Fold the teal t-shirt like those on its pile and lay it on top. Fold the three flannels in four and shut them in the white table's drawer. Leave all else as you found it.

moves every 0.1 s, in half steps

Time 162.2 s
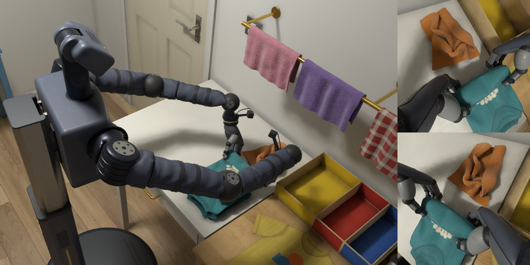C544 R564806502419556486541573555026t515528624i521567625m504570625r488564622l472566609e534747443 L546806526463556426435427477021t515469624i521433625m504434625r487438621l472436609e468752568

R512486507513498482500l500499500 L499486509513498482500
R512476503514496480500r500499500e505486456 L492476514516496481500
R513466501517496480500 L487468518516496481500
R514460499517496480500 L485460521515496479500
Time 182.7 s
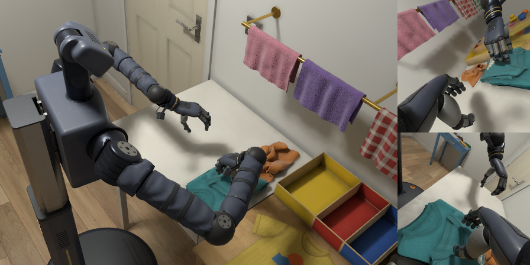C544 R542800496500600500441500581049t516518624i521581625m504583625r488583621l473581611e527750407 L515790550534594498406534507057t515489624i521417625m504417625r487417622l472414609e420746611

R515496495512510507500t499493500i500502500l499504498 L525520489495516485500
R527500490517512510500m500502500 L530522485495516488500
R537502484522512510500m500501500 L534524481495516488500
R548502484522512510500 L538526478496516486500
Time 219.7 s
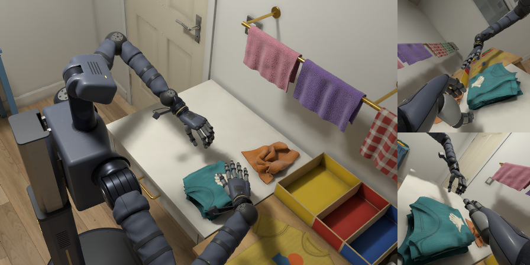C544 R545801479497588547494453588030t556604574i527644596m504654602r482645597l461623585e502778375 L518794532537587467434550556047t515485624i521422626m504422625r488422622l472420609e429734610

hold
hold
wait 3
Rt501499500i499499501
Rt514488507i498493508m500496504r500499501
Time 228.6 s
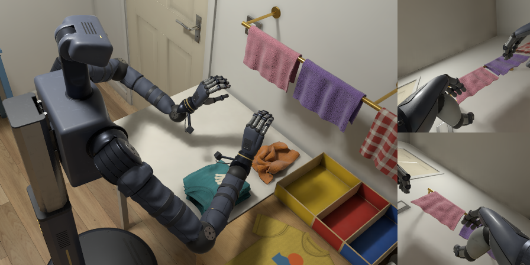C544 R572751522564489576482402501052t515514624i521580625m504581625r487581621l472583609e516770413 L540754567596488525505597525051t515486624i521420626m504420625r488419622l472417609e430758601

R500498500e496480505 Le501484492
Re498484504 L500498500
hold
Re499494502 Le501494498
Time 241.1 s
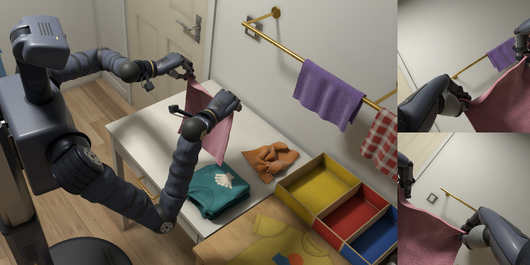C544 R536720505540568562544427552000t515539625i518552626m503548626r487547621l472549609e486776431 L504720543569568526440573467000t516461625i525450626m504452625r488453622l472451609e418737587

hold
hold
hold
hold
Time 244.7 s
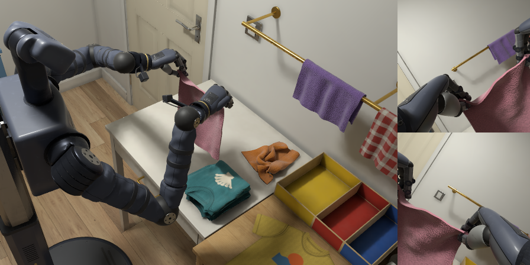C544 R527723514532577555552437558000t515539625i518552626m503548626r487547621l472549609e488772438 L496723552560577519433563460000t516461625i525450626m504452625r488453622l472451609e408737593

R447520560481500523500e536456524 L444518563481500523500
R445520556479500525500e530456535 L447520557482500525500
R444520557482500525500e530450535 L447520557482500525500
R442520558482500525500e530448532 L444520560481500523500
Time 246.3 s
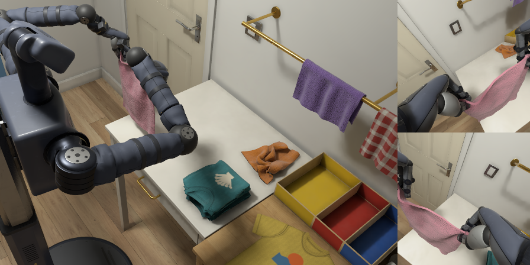C544 R467742558483597515569501572000t515539625i518552626m503548626r487547621l472549609e499726470 L435742596512597479415499447000t516461625i525450626m504452625r488453622l472451609e329704589

R447526513493500510500e488474522 L448526515493500510500e466466469
R454528507497500506500e494476514 L453530508495500507500e469466469
R465530500498498504500e498480507 L462530500498500504500e476474473
R473530497498498504500e500480503 L473530497498500504500
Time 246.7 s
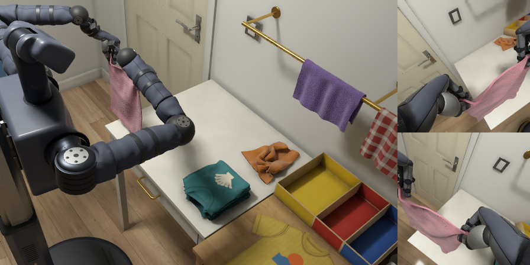C544 R457748560478597511569507572000t515539625i518552626m503548626r487547621l472549609e497721474 L425748598507597476416492447000t516461625i525450626m504452625r488453622l472451609e322697582

R490530501499500501500e503482497 L490530501499500501500
R505530506e504480496 L505532509501500499500e505504506
R518528513501500499500e504478496 L515530513
R523528517503500497500e503482497 L523528517501500499500
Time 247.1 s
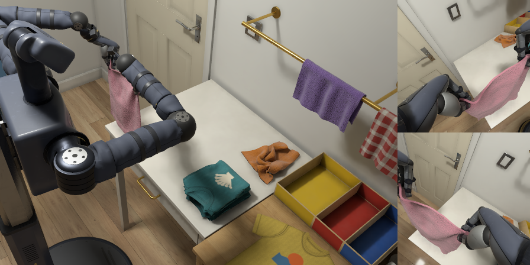C544 R456755561478597511569508572000t515539625i518552626m503548626r487547621l472549609e498716473 L425754600507597476416493447000t516461625i525450626m504452625r488453622l472451609e323697583

R526526520e501490499 L526528520503500497500
R526528520503500497500 L526530520e519522521
R527530521503500497500 L526530520503500497500
R527532521503500497500 L526530522504500496500
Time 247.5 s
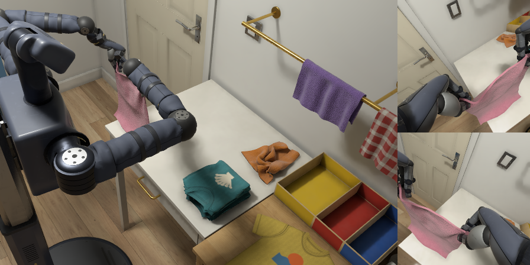C544 R461760565480597513569505572000t515539625i518552626m503548626r487547621l472549609e498716473 L430760604508597477415494447000t516461625i525450626m504452625r488453622l472451609e328703588

R527534521503500497500 L529534522
R530534524504500496500 L530534524503500497500
R531536525504500496500e494536503 L530536524503500494500
R531534525504500496500 L530536524503498494500
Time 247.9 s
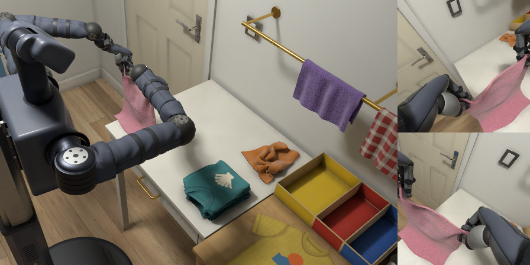C544 R469768571482597515569502572000t515539625i518552626m503548626r487547621l472549609e497722473 L437768610511597479415498447000t516461625i525450626m504452625r488453622l472451609e333709592

R530534524 L530534524504498496500
R529532522502500496500 L530532524
R527532521502500496500 L529530522503500497500
R527530521503500497500 L527530521
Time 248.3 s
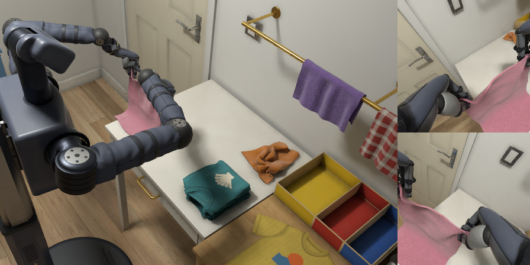C544 R475776576485597516569499573000t515539625i518552626m503548626r487547621l472549609e496726475 L444776615513597481415501447000t516461625i525450626m504452625r488453622l472451609e339717595

R527530521 L526530522503500497500
R527528521503500497500 L526528520
R525528521 L526528520501500499500
R523526519 L525528521503500497500
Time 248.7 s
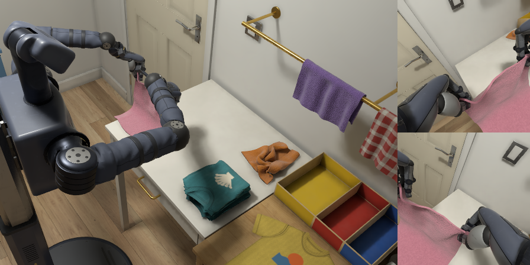C544 R481782581486597518569497573000t515539625i518552626m503548626r487547621l472549609e493730477 L450782620515597482415503447000t516461625i525450626m504452625r488453622l472451609e345724597

R525526518503502497500 L523526519
R522524518 L522524518
R512514510 L515514511501500499500
R506504503
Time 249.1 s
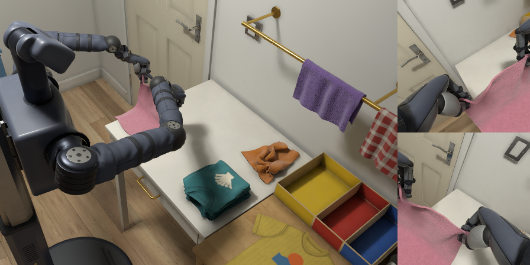C544 R485787585487597519569496572000t515539625i518552626m503548626r487547621l472549609e491733479 L454787623516597483415504447000t516461625i525450626m504452625r488453622l472451609e349728598

hold
hold
hold
hold
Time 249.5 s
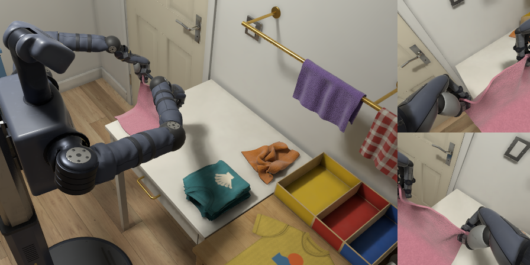C544 R485787585487597519569495572000t515539625i518552626m503548626r487547621l472549609e491733479 L454787623516597483415505447000t516461625i525450626m504452625r488453622l472451609e349728598

R491502490505500493500 L489502491505500493500
R480504481512500486500 L478502482512500486500
R474504475515500484500e512530475 L474504478515500484500
R474506475513500485500e507536478 L476506476512498484500
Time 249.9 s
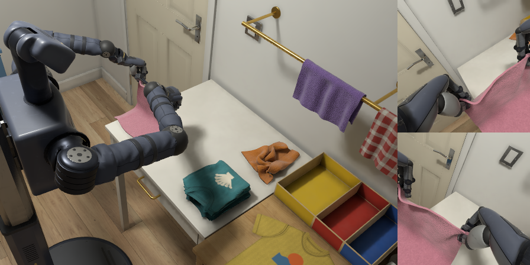C544 R482788582495597525568485571000t515539625i518552626m503548626r487547621l472549609e493736475 L451788621524597490416515448000t516461625i525450626m504452625r488453622l472451609e343724597

R477510478513500485500e501540480 L475510479512498484500
R478512482512500484500e497544479 L477510481513500485500
R479510484511500485500e495538483 L480510481510502488500
R481508485509500489500e495528488 L482510484509500489500
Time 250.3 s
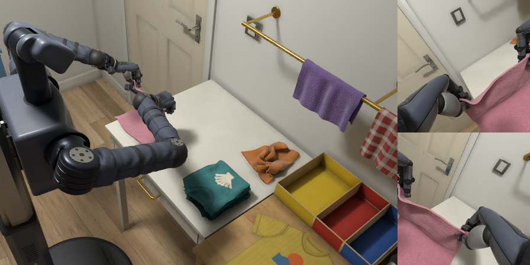C544 R478790578506594534566470569000t515539625i518552626m503548626r487547621l472549609e493744471 L446790617534594499419529449000t516461625i525450626m504452625r488453622l472451609e338719595

R484510485507500490500e495530486 L484510485509500489500
R485512484509500489500e492536483 L484512485507500490500
R482514484509500489500e489538483 L482514484507500490500
R481518482509500489500 L481516482509500489500
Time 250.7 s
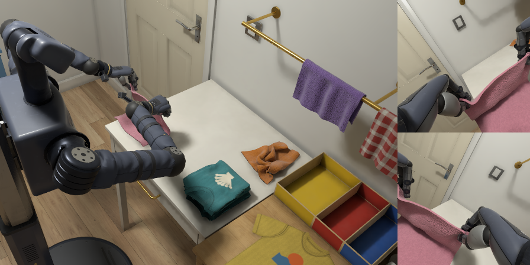C544 R475792575513591539564462567000t515539625i518552626m503548626r487547621l472549609e491752467 L443792614540591504421537451000t516461625i525450626m504452625r488453622l472451609e336716594

R477524481510500488500 L477522481509500486500
R474528478512500486500 L475528479511500485500
R474532478512500486500 L476532476511500485500
R475534479512500486500 L477532475511500485500
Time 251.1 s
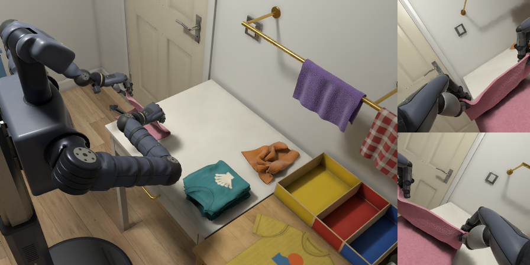C544 R470797571521586546559451564000t515539625i518552626m503548626r487547621l472549609e488759464 L439797610549586511425548454000t516461625i525450626m504452625r488453622l472451609e336717594

R477534478512500486500 L477534478513500485500
R478536479512500486500e483524491 L480536481513502485500
R478536482512500486500 L480536481512502486500
R479536484511500485500 L479536484512500486500
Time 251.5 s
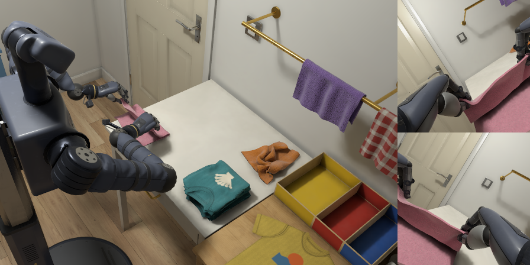C544 R465805567531578555553438558000t515539625i518552626m503548626r487547621l472549609e484765462 L434805605560578519432562461000t516461625i525450626m504452625r488453622l472451609e336723593

R482538484511500485500 L482538484511500485500
R484536485512500486500e471536486 L484536485511500485500
R485534487512500486500e465542480 L485534487512500486500
R486530488510500488500e465540480 L486530488510500488500
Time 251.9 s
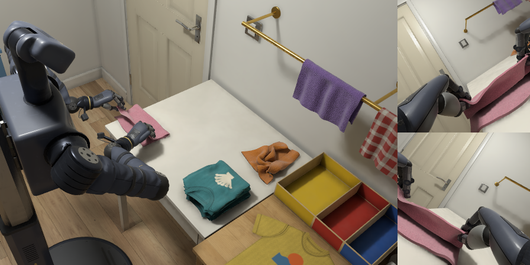C544 R462813564539569561546428553000t515539625i518552626m503548626r487547621l472549609e478772459 L430812602568569525439572466000t516461625i525450626m504452625r488453622l472451609e337733592

R489524491507500490500e471530483 L491526490507500490500
R492520494505500493500e478522488 L493522493
R496516496504500496500e482516489 L496516496503498497500
R497514497e486514491 L497512497503500497500
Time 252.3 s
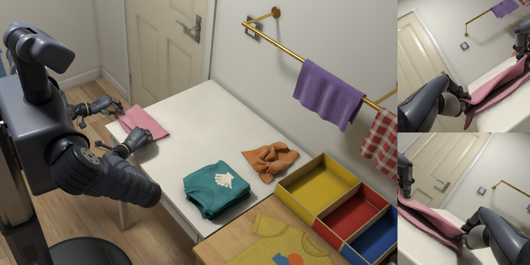C544 R460817562542564564541424549000t515539625i518552626m503548626r487547621l472549609e472778456 L429817601571565528443576469000t516461625i525450626m504452625r488453622l472451609e338740590

R499508499501500499500e492508494 L499508499501500499500
hold
hold
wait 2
R500498500t502521492i502487495m501496497r500503501l499503500 L500498500t501480491i495512495m500502498r499497500l500497501
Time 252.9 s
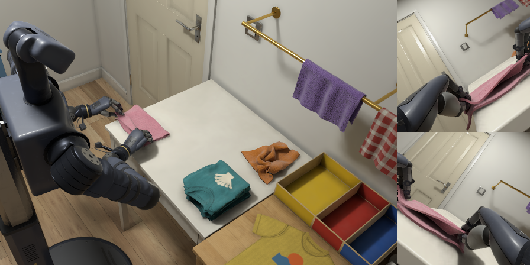C544 R460818562543564564541423549000t515539625i518552626m503548626r487547621l472549609e471779455 L428818601571564529444577469000t516461625i525450626m504452625r488453622l472451609e338741590

R500496500t501504497i502502500m500509500r500508500l498511501 L501496501t500496497i496499499m500490500r499487501l498489501
R501496499t500487499i501516500m500519500r499518501l499522501 L501496501t499513499i497481501m500478501r498475502l499478500
R501496499t499483500i500521500m500521500r500520500l500521500 L501494501t500518500i498482500m500482501r500482500l501478499
R501496499t499482500i500520498m500515499r501513500l502514499 Lt501518500i498479498m500485500r502491499l503490499
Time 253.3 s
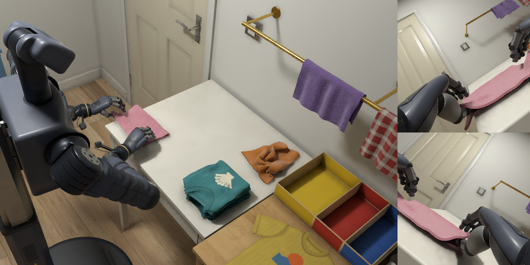C544 R460817562543564564541423549028t515526624i521568626m504568626r487567622l471571610e472779455 L429817601571564529444577469026t515475624i522435626m504432625r487432623l472428610e338740590

R500496500t499491500i500510499m500508499r501510499l502507499 L500496500t500509501i499489499r501494498l501494499
R500496500t500497500i500503500 Lt500503500i499495500m500496500l500497500
Ri500499500 L499498501
R501498499i500499500 Lt501502500r500499500
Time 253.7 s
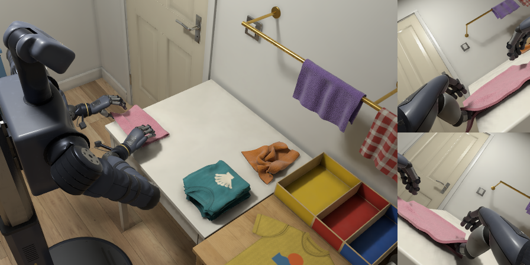C544 R460816562543564564541423549038t515521624i521573625m504573625r488574621l473576609e472779455 L428817601571564529444577469037t515479624i521427626m504427625r487427621l472424609e338740590

L497498500
R503498494 L496498501
R503498489 L491498505
R505498482 L484498509t499501500
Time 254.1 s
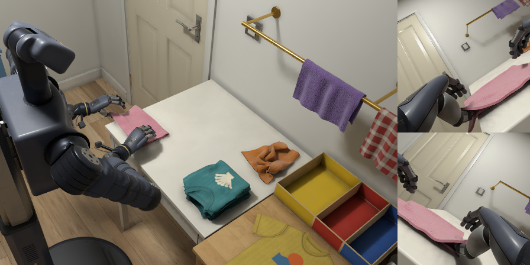C544 R461816560543564564541423549038t515520624i521573625m504573625r488574621l473576609e473779454 L427816602571564529444577469038t516480624i521427626m504427625r487426621l472424609e337739590

R507500478 L477500510
R508500473 L474500513t499499500
R511500471 L474500516t500499500
R513500472 L477498519
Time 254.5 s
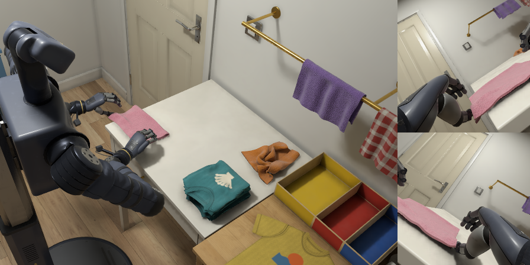C544 R463816555543564564541423549038t515520624i521573625m504573625r488574621l473576609e476779449 L421816605571564529444577469038t515480624i521427626m504427625r487426621l472424609e336736590

R515498472499500501500e521492478 L479498519
R518492475491500505500 L484496518500500506500
R522486480484502509500 L487494518498498513500
R523476481480502510500 L489490518496496517500
